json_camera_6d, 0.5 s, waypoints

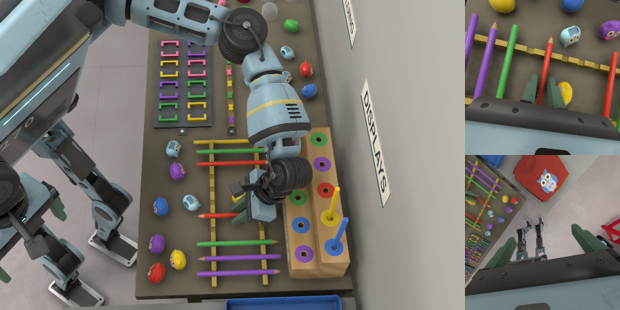R -305 134 866, 0 52 85, -56 71 -44, 110. L 12 136 1308, -50 47 73, -4 -85 53, 21. Camera 1206, 0 -53 -85
{"right": {"position": [-0.305, 0.134, 0.866], "rotation": [0.831, 0.475, -0.289, -0.556, 0.707, -0.438], "gripper": 0.110}, "left": {"position": [0.012, 0.136, 1.308], "rotation": [-0.864, -0.238, -0.443, -0.036, -0.850, 0.526], "gripper": 0.021}}

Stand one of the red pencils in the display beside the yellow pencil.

{"right": {"position": [-0.305, 0.134, 0.866], "rotation": [0.830, 0.476, -0.290, -0.557, 0.706, -0.437], "gripper": 0.110}, "left": {"position": [0.012, 0.136, 1.308], "rotation": [-0.865, -0.237, -0.443, -0.036, -0.850, 0.526], "gripper": 0.008}}
